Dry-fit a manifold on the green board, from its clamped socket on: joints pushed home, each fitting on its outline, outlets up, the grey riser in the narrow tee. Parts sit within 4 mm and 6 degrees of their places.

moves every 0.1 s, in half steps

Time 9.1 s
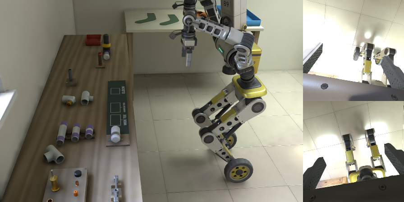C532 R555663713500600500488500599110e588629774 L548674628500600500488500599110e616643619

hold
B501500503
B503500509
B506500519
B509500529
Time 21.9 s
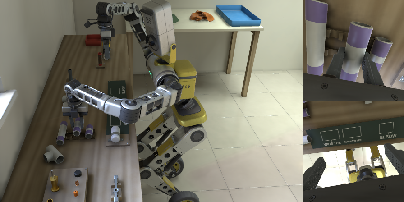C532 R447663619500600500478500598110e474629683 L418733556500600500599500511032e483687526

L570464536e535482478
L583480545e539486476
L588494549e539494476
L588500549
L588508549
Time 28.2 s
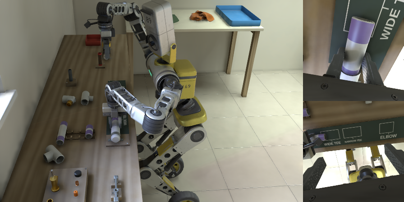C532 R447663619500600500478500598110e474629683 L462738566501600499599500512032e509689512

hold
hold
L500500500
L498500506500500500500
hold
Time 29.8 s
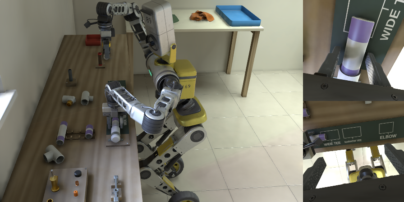C532 R447663619500600500478500598110e474629683 L462738567501600499599499512048e508689512

hold
L499500502
L497502518
L496502534
L495502545
L494502551
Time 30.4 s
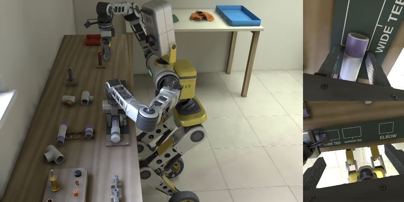C532 R447663619500600500478500598110e474629683 L461739574501600499599499512048e502689514

L492504553
L492504553502500501500
L494502544
L495502535e470488518
L498502520e483492510
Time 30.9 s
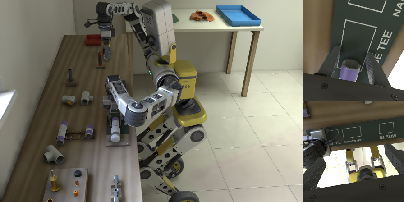C532 R447663619500600500478500598110e474629683 L460740586500600499599500512048e490687521

hold
hold
L500500500500500500468
hold
hold
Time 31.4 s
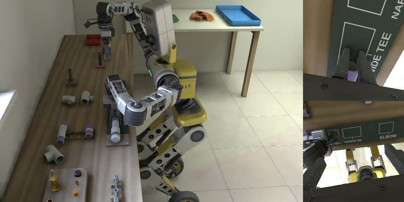C532 R447663619500600500478500598110e474628683 L460740587500600499599500512016e489687521

hold
L499500497
L500500493
L502500487
L503500485
L502500487498500499500
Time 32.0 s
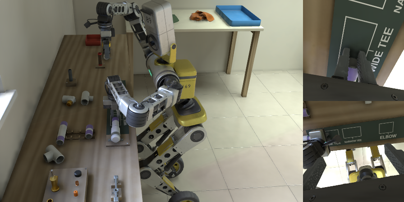C532 R447663619500600500478500598110e473628683 L460739585500600500599500512016e491687520

L501498484496498499500
L502496477494498498500
L503498471492498497500
L503502463490498498500
R502500494 L504502459
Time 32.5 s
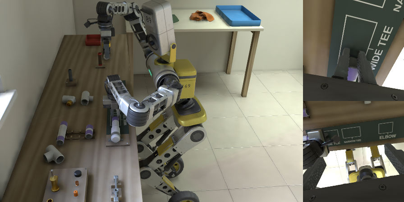C532 R447663620500600499479501598110e474628684 L460739584501600499599499512016e492687520

L503502463
L501502496500500500500
hold
hold
R498500503 L500502493496500499500
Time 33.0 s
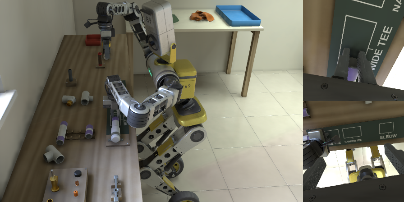C532 R447663619500600500478500598110e474628683 L460739584500600501599500512016e493688519

R499500502
L501502496
L499502497
L500500500498500499532
L499500504
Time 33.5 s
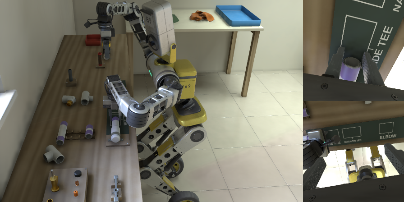C532 R447663619500600500478500598110e473628684 L460739584501600500599499512047e492688519

L498500513497500501500
L497500515
L500500507
L504500488
L506500467
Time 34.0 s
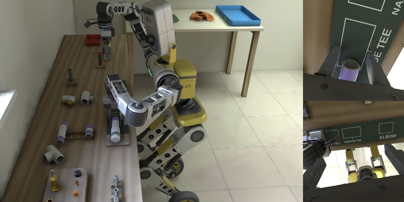C532 R447663620500600500478500598110e473628684 L460739584500600499599500512048e490687521

L505500457
L505500457
L504498469
L502500487
L499500497
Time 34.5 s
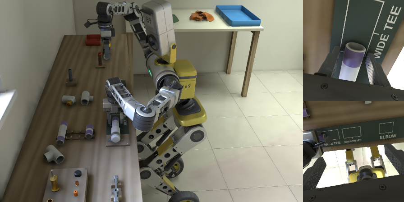C532 R447663619500600500478500598110e473628684 L461738577500600499599500512048e499689516

hold
L500500500500500500460
L500500500500500500460
L500500500500500500460
L500500500500500500490
L500500500500500500490
L500500500500500500490
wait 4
L499500504
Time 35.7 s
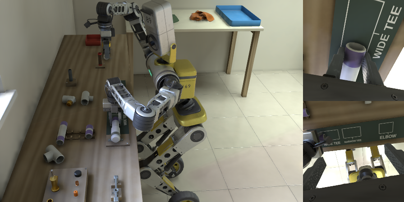C532 R447663619500600500478500598110e473628684 L461738577500600499599500512032e499689516

L500500507
hold
L500500507
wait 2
L499500509500500500516
hold
L500500507
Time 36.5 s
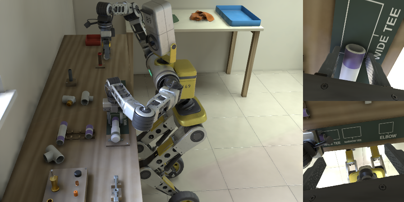C532 R447663620500600500478500598110e473628684 L461738578500600499599500512048e498689516

hold
L501488498
L498464499e502478501
L489450485500496500500
L470450460499490502500
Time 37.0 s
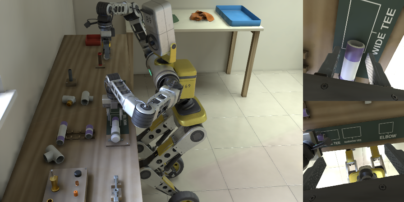C532 R447663620500600500478500598110e473628684 L460732576500600499599500513048e498685516

L451462437498484503503
L440478422498478503500
L436490414499476504500
L437492412497476505500
L437492412497478505500
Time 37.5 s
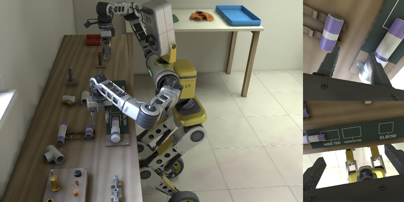C532 R447663619500600500478500598110e473628684 L444725556497600497595503532051e502685515

L434492413497478505500
L432492412497476505500e488492506
L434492413497476505500
L434490413495476507503
L432492412495476507500
